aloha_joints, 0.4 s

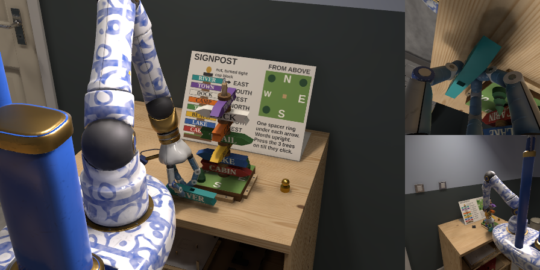R joints -22 40 -16 133 -21 16 33, 362 -28 803, -7 -28 -96, 100 -6 -5, 16, tips 0 -23 146, 6 11 141, -5 11 141. Torso joints 558. Base. Camera -704 -517 1666, 80 32 -51, 37 -93 -2
[-0.387, 0.697, -0.273, 2.322, -0.367, 0.276, 0.577, 0.11, 0.000, -0.023, 0.146, 0.006, 0.011, 0.141, -0.005, 0.011, 0.141, 0.558, 0.000, 0.000, 0.000]

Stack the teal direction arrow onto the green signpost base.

[-0.417, 0.409, -0.311, 2.369, -0.180, 0.461, 0.772, 0.01, 0.000, 0.003, 0.133, -0.009, -0.006, 0.128, 0.008, -0.005, 0.128, 0.558, 0.000, 0.000, 0.000]
